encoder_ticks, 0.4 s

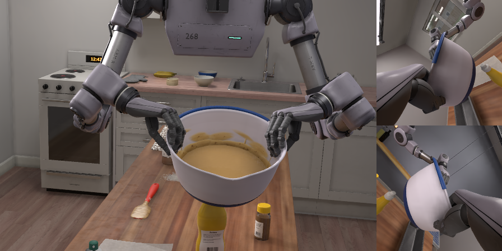R joints 7 20 107 -107 77 106, 449 -121 328, 35 32 -88, 13 92 38, 0, tips 15 42 123, 21 54 124, 5 56 125, -12 60 121, -32 64 109. L joints 7 20 107 -107 77 106, 449 124 328, 35 -31 -88, -13 92 -38, 0, tips 15 -38 124, 21 -51 124, 5 -52 125, -12 -56 122, -31 -60 109. Torso joints 802. Base. Camera 1681 -145 693, -97 5 -24, 4 100 4
2128,2271,3263,826,2925,3259,0,15,42,123,21,54,124,5,56,125,-12,60,121,-32,64,109,2127,2278,3264,830,2923,3257,0,15,-38,124,21,-51,124,5,-52,125,-12,-56,122,-31,-60,109,802,0,0,2048

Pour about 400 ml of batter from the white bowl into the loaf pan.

2187,2234,3145,793,3019,3321,0,19,68,110,20,39,118,5,49,121,-12,55,119,-35,64,109,2185,2243,3145,801,3015,3321,0,20,-68,109,20,-40,119,5,-43,120,-11,-49,118,-31,-58,108,802,0,0,2048
